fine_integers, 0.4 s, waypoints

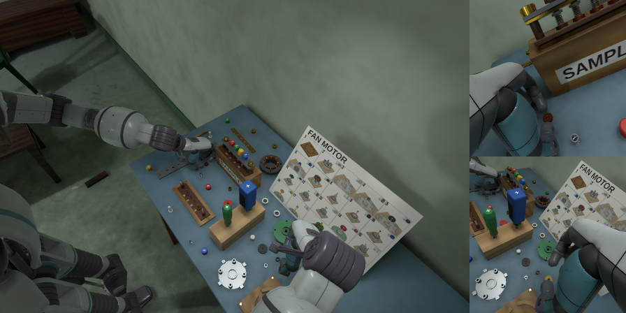R 535 -384 227, -30 7 -95, 76 62 -20, 15, tips 24 33 133, 26 83 135, 8 54 93. L 579 147 -1, 6 -13 -99, -99 -15 -4, 11, tips 24 -36 133, 26 -81 135, 9 -54 93. Base. Camera 286 -554 999, 32 53 -79, 84 -55 -2
53521,-38366,22747,-12511,-25385,1014,1520,2444,3303,13329,2582,8304,13490,816,5421,9278,57895,14708,-79,23333,-20026,2018,1150,2401,-3556,13305,2595,-8084,13537,862,-5408,9284,0,0,0

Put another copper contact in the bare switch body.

53502,-38391,22803,-12513,-25389,1015,1546,2413,3222,13293,2575,8319,13496,896,5440,9264,57984,14731,-172,23344,-20036,2040,634,2406,-3974,13307,2595,-7584,13537,862,-5409,9229,-1,-12,-3
